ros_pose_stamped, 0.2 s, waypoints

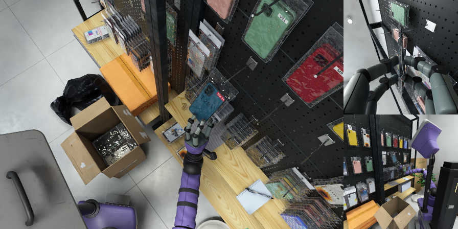R 399 522 952, 0 59 81, 63 63 -45, 4, tips 19 -9 146, 18 11 145, -18 10 146, -18 -10 146. Camera 330 261 1801, -3 29 -95, 99 12 0
pose: {position: {x: 0.3991, y: 0.5218, z: 0.9523}, orientation: {x: -0.291, y: -0.106, z: -0.320, w: 0.895}}
gripper: {position: 0.0043}
thumb: {thumb_x: 0.0185, thumb_y: -0.0091, thumb_z: 0.1457}
index: {index_x: 0.0184, index_y: 0.0112, index_z: 0.1450}
middle: {middle_x: -0.0184, middle_y: 0.0097, middle_z: 0.1460}
ring: {ring_x: -0.0184, ring_y: -0.0103, ring_z: 0.1455}

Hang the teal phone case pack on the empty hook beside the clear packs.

pose: {position: {x: 0.4007, y: 0.5225, z: 0.9514}, orientation: {x: -0.291, y: -0.106, z: -0.320, w: 0.895}}
gripper: {position: 0.0000}
thumb: {thumb_x: 0.0185, thumb_y: 0.0170, thumb_z: 0.1306}
index: {index_x: 0.0184, index_y: -0.0246, index_z: 0.1215}
middle: {middle_x: -0.0184, middle_y: -0.0311, middle_z: 0.1161}
ring: {ring_x: -0.0184, ring_y: 0.0275, ring_z: 0.1198}
